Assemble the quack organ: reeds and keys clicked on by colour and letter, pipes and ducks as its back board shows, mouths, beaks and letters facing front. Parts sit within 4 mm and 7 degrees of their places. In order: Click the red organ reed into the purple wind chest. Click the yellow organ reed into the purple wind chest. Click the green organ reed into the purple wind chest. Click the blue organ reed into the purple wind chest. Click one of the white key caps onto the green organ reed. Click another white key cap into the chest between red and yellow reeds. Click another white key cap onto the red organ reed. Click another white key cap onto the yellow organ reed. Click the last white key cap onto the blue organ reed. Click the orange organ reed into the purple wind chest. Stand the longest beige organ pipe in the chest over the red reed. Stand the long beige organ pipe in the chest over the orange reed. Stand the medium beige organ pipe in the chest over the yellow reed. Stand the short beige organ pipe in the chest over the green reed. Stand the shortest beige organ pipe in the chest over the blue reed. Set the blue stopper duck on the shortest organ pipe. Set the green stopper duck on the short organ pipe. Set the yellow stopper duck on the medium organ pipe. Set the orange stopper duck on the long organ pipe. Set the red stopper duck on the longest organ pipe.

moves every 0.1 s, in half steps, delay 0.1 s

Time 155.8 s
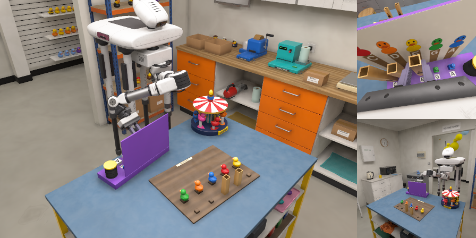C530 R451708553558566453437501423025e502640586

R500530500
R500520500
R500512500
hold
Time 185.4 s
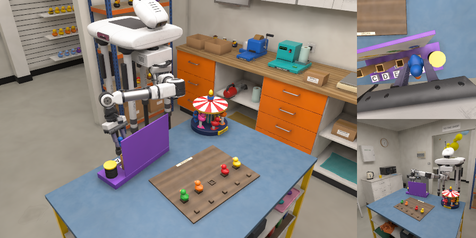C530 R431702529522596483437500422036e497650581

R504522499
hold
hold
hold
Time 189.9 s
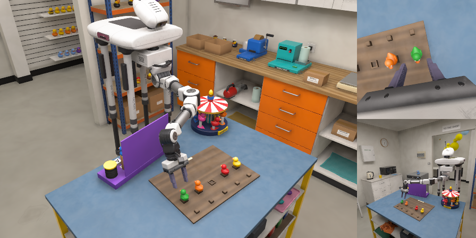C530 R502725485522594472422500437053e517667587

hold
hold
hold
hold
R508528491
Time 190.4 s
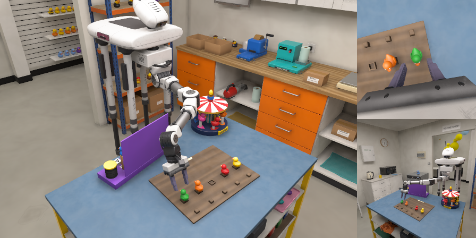C530 R503727485522593472422499437053e516668587

R514556483
R515564481
R510546485499502498477
R506524492
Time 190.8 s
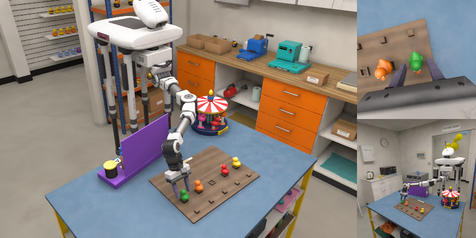C530 R505737481522593472422500437053e513673585

R501512498
hold
hold
hold
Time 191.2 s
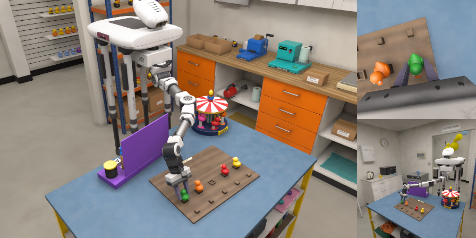C530 R506739481523593472422500437036e512675585

hold
R500498500500500500494
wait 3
R500492500
R500480500e502484501
R496452499e502466499
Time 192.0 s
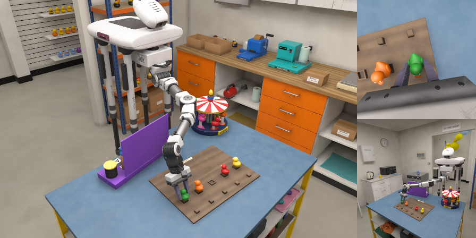C530 R506738481523593472422500437036e512675585

R488428501
R473402506500498500500
R456392513501496502500
R441388519500496500500e492442500
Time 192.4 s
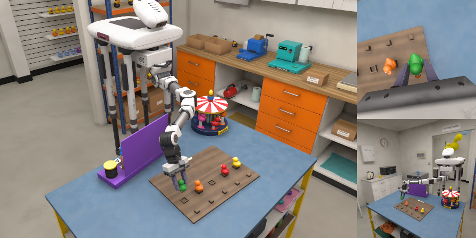C530 R502722482523593472422500437036e513667585

R430394525500494500500e485438500
R422402531500494500500e484442501
R415408538500494500500e479448498
R413414544502492499500e478450504
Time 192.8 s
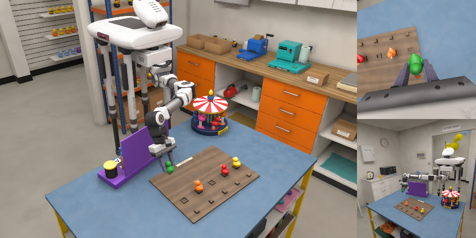C530 R487700487524593472425499434036e510655585

R411420551502492501500e475452501
R409428560501492502500e480456504
R411434566500492500500e483460507
R411440574500492500500e483462505
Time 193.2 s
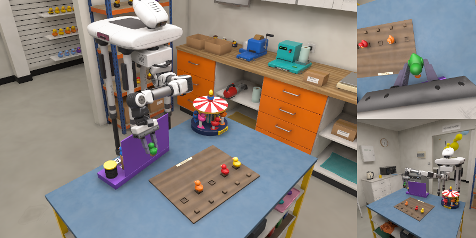C530 R469684499525593474429499430036e506645586

R413448580502494499500e483464507
R415462588502494499500e485470506
R418474595502492501500e490476507
R426494603501492502500e497484505
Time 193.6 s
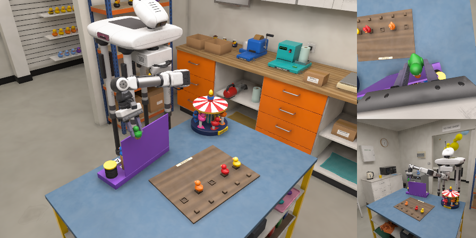C530 R451674516527593475432500427036e503638587

R436518607500492500500e503494503
R454552597502494499500e513512500
R471584579502496501500e517530495
R493610548502496501500e522546491
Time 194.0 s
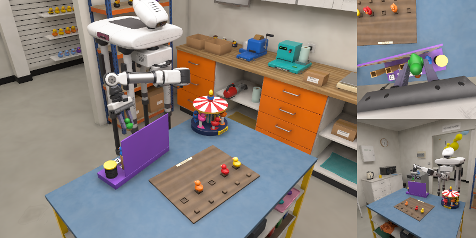C530 R440679537528593476436500423036e503636588

R506620519e522554489
R511602501e519546492
R510576497
R507542496
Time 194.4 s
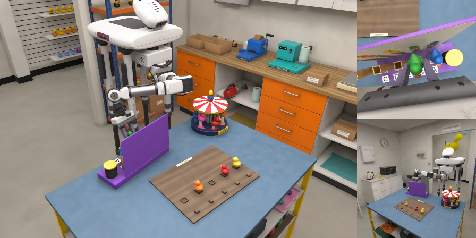C530 R440701541528593477437500422036e507645586

R503520497
hold
R500502500
hold
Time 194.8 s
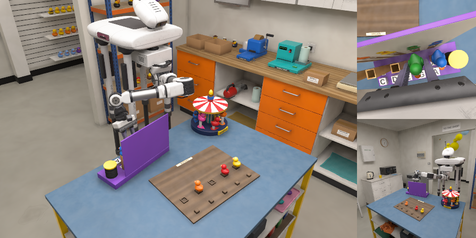C530 R441705540528593477437500422036e508649586

hold
R499502502501504498500
R499504502503508497500
R499510502
R500514500
R500518500
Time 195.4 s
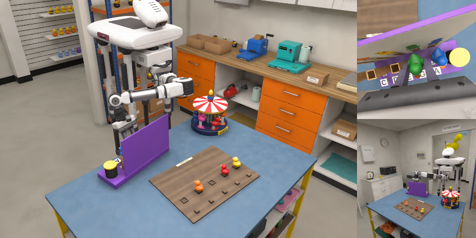C530 R441706541529593477434502425036e508649586

R500518500
R500516500
R500510500
hold
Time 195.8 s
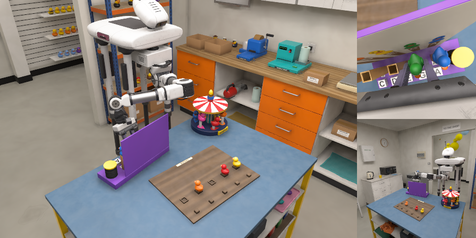C530 R441710541529593478434502425036e508651585

R500502500
hold
hold
R500500500500500500510
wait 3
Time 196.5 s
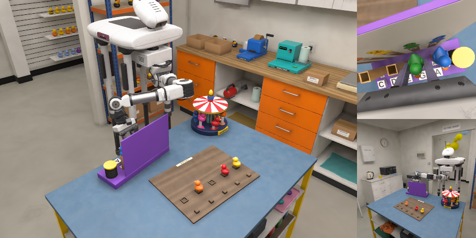C530 R441710541529593477434502425036e508651585

hold
hold
R500496500
R499488502
R495468506
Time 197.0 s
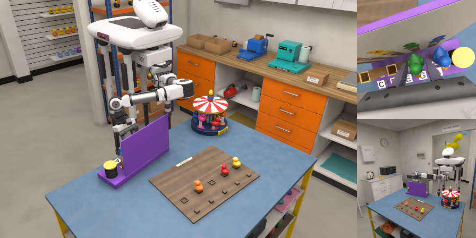C530 R441710541529593477434502425046e508651585

R492444507e493468506
R492422509e492456509
R497406511500502500500e496452514
R522402510e515454523
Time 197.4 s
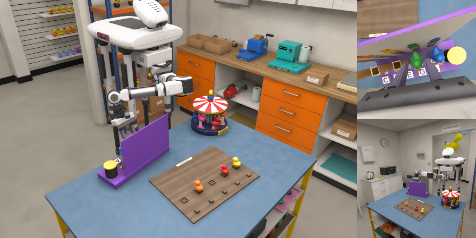C530 R439700542528593477434502425046e507646586

R558410506501502502500e544462537
R593424504e569472550
R614444504502502501500e582486559
R624458503502504501500e586496564
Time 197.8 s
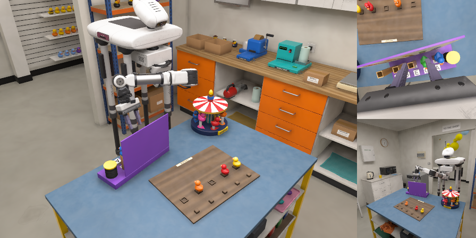C530 R450681543527593477433501426046e515638593

R628468502e585504569
R630476503501504502500e580510572
R631482505502504501500e574514574
R631484505502504501500e568516574
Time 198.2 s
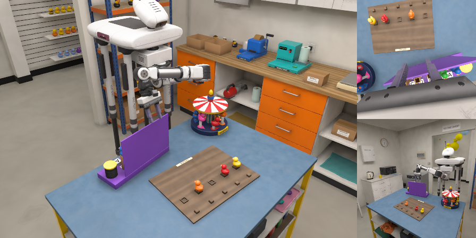C530 R476674544525594477431501428046e533638607

R631488507502504499500e560504582
R632490509500504500500e551492589
R633492511501504502500e544498585
R631494513501504502500e541514575
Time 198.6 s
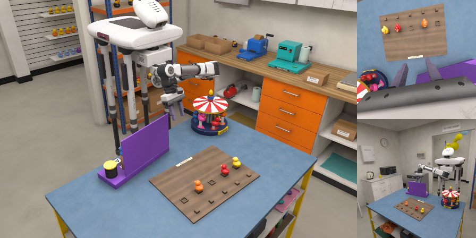C530 R503671545524594477429501430046e546639624

R631498513502504501500e536524566
R632498515502504501500e530522560
R632500517502504501500e525522555
R630500518501504502500e520522548
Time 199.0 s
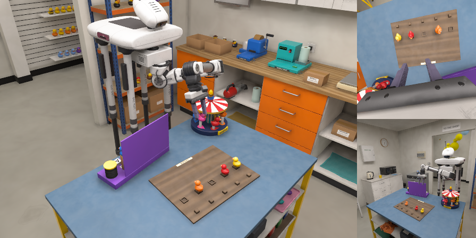C530 R531670548521595477426500432046e554643638

R631502520500504500500e516518547
R630504522500504500500e514516540
R630504524502504499500e510512533
R630504524502504501500
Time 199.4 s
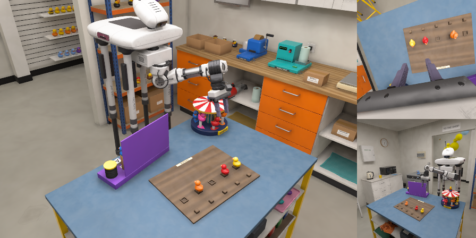C530 R558671552519595477424499435046e557647648

R629506527
R629506529500502500500
R628506531e502506508
R624508532
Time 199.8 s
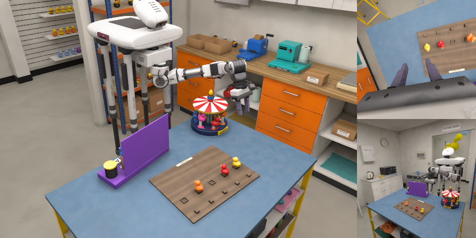C530 R585672557518596477423499437046e559650652

R620508531
R595506526
R557504517e498494492
R525500507
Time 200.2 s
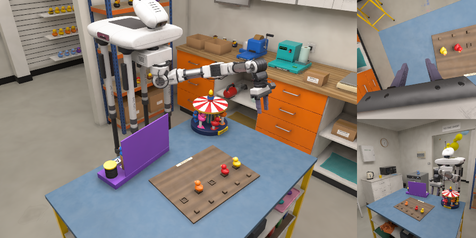C530 R609674564517596477423499437046e559651650

hold
R501500498500500500500
hold
hold
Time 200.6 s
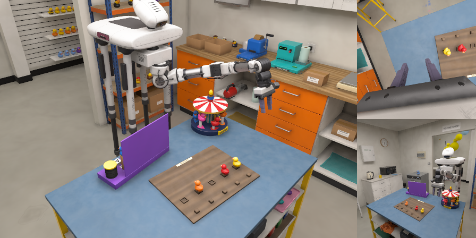C530 R612674564518596477423499437046e558650649

B499498500
B497493500
B495486500
B492478500
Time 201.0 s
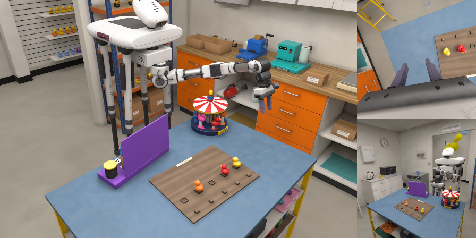C530 R611674564517596477423499437046e557650649

B490471500
B487466500
B486462500
B485460499
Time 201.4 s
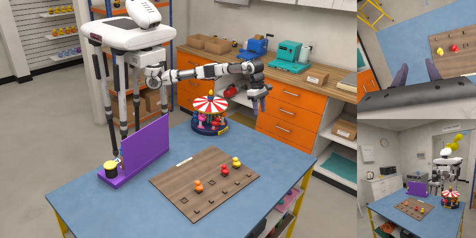C530 R601674559518596477423499437046e547650644

B485459499
B485459500
B486461500
R501500502 B487464500
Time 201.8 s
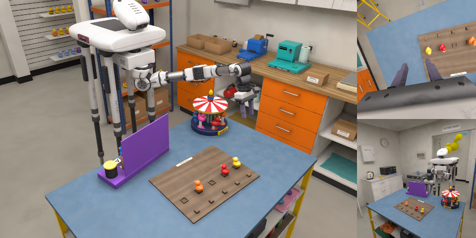C530 R584674551518596477422499437046e530650637

B488469500
B490475500
B493482500
B496490500
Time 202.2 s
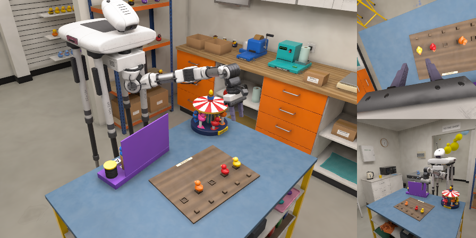C530 R570674546518596477422499437046e517650631

hold
hold
hold
hold
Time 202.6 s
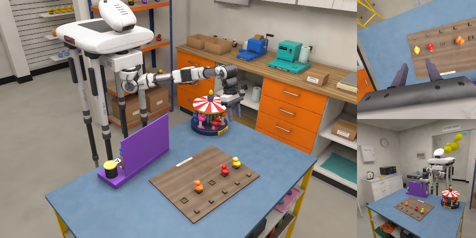C530 R568674545518596477422499437046e515650630

hold
R501510498
R505526496
R510566491
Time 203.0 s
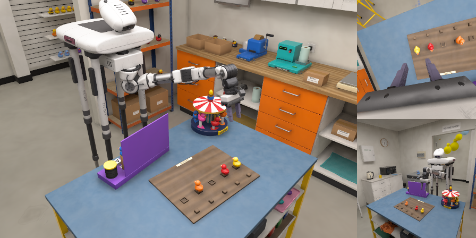C530 R568674545518596477422499437046e515651630

R514604485500500500507
R516630485e510566505
R515636487e507566508
R510636491e505568509
